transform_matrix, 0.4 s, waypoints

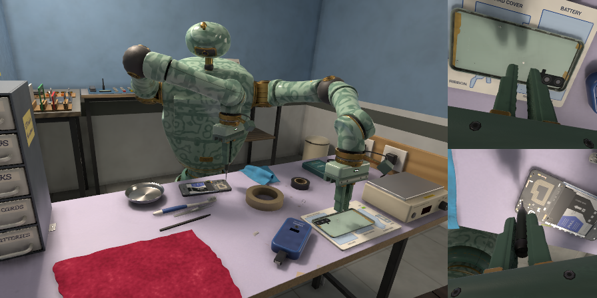R 474 58 90, 1 -1 -100, 77 -64 1, 11. L 695 341 53, 8 1 -100, 39 -92 2, 12. Base. Camera 1282 -34 419, -94 9 -34, 8 100 5
right matrix: 0.636 0.772 0.010 0.474 0.772 -0.636 -0.012 0.058 -0.003 0.015 -1.000 0.090; gripper: 0.011
left matrix: 0.916 0.393 0.081 0.695 0.393 -0.919 0.014 0.341 0.080 0.019 -0.997 0.053; gripper: 0.012
base: 0.000 0.000 0.000

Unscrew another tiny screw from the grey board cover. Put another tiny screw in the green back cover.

right matrix: 0.798 0.602 0.011 0.473 0.602 -0.798 -0.009 0.059 0.003 0.014 -1.000 0.097; gripper: 0.000
left matrix: 0.916 0.393 0.082 0.695 0.393 -0.919 0.015 0.342 0.081 0.019 -0.997 0.053
